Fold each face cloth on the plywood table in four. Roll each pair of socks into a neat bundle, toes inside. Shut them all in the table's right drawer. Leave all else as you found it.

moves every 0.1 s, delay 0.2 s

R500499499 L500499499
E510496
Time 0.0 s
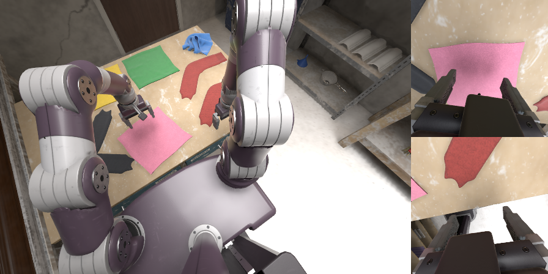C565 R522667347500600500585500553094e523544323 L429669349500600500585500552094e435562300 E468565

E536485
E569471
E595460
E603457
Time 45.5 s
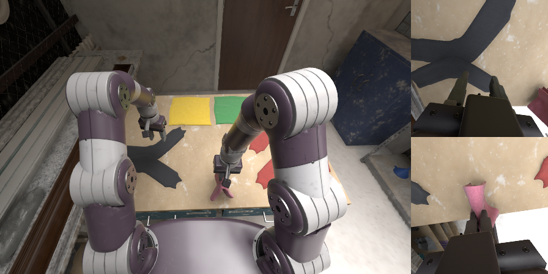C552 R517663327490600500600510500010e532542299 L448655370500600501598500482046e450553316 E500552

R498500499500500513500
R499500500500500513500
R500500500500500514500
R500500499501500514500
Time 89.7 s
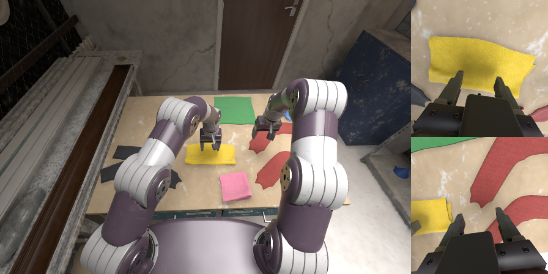C552 R567663379500599514600500500066e557560319 L506679372500600500600500500066e483577325 E500552

L500510497
L500512497
L500512497
L500511497
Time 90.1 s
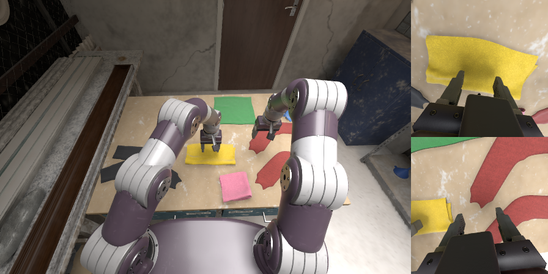C552 R567663379500599514600500500066e557560319 L507682372499600500600501500062e484578325 E500552

L499511498
L499510498
L499508499
L499507500
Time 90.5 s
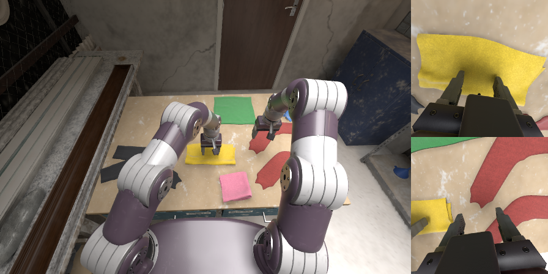C552 R567663379500599514600500500066e557560319 L507688371499600500600501500062e485582326 E500552

L499506499
L499504499
R499499499
L499503499
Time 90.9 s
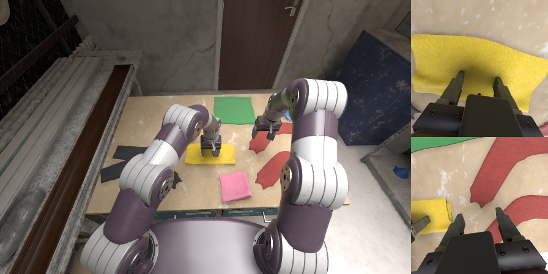C552 R567663379500599514600500500066e557560319 L507691371500600500600500500062e485584327 E500552

hold
hold
L499503499500500500490
L499503499500500500490
L499503498500500500494
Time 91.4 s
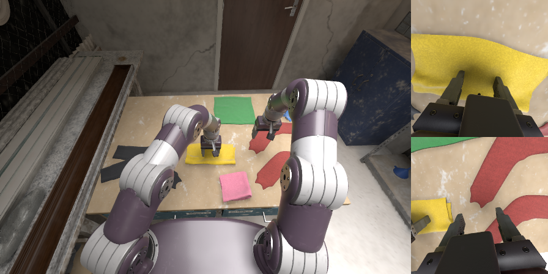C552 R567663380500599514600500500066e557560320 L507691372500600500600500500060e485585327 E500552

hold
hold
hold
hold
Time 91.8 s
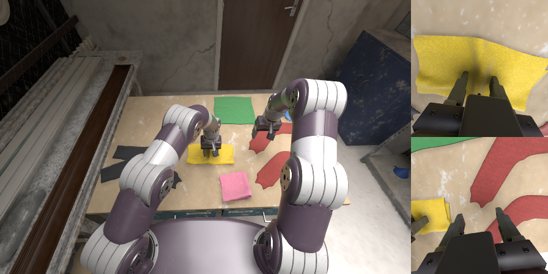C552 R567663379500599514600500500066e557560320 L507691372500600501600500500046e485584327 E500552

hold
L498503498500500500490
L498503498500500500490
L499503498499500500495
hold
L498503498500500500497
